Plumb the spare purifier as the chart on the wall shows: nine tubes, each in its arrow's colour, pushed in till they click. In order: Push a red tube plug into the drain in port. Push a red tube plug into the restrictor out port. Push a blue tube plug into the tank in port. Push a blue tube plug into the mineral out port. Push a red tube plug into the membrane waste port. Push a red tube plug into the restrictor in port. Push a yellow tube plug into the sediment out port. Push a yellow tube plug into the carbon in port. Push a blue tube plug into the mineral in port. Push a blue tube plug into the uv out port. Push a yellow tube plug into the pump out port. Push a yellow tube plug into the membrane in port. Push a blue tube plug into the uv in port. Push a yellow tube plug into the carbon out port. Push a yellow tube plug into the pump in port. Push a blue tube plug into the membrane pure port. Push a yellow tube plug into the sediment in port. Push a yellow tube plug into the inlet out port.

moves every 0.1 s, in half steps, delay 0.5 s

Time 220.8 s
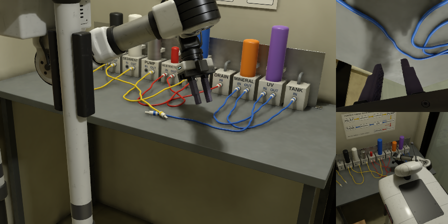C522 R531605535527587458585500553030e515529473

hold
B500506500
B500515500
B500520500
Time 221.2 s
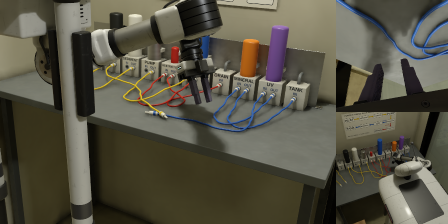C522 R531605535527587458585500553030e517532472

B500518500
hold
B500502500
B500500500
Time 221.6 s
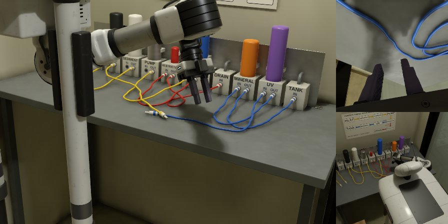C522 R530605536526587458585500553030e516532473

B500502500
B500503500
B500504500
B500505500
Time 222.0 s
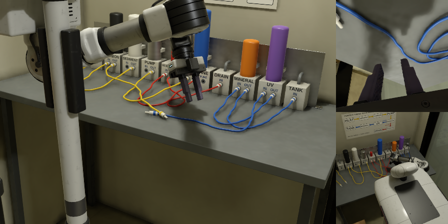C522 R524605539527587458585500553030e510532476

B500506500
B499507500
B499508500
B500509500
